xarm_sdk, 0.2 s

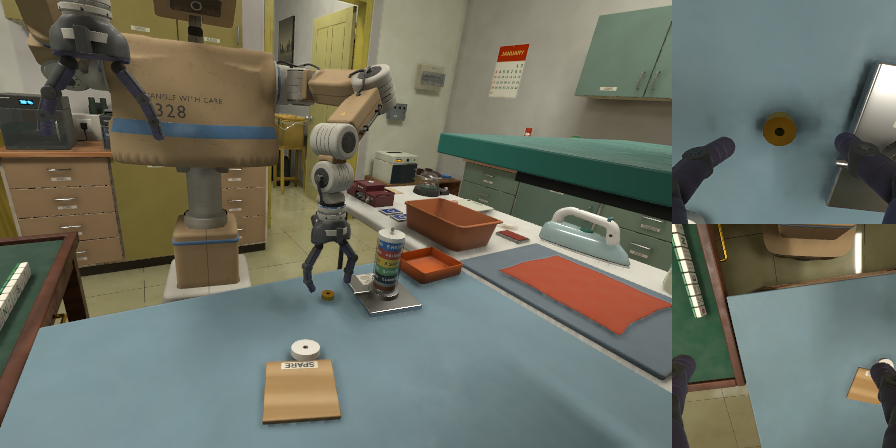R 436 -122 353, 0 0 -100, 0 100 0, 126, tips 0 -74 146, 0 74 147. L 442 267 43, 10 2 -99, -22 98 0, 74, tips 0 46 146, 0 -45 147. Base. Camera 1049 39 425, -88 33 -35, 32 94 8
right.set_servo_cartesian([436.3, -121.7, 353.3, -179.9, 0.0, -180.0])
right.set_gripper_position(850)
right.move_thumb(0.0, -74.4, 146.1)
right.move_index(0.0, 73.6, 146.7)
left.set_servo_cartesian([441.8, 267.4, 43.0, 179.9, 5.8, -167.5])
left.set_gripper_position(501)
left.move_thumb(0.0, 46.1, 146.3)
left.move_index(0.0, -44.8, 146.8)
base.move(0.0, 0.0, 0.0)

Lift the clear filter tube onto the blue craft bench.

right.set_servo_cartesian([436.5, -121.9, 353.2, -179.9, 0.0, -180.0])
left.set_servo_cartesian([426.4, 286.4, 61.7, 180.0, 13.5, -167.4])
left.set_gripper_position(530)
left.move_thumb(0.0, 47.9, 146.4)
left.move_index(0.0, -47.9, 146.7)
base.move(0.0, -0.1, 0.0)
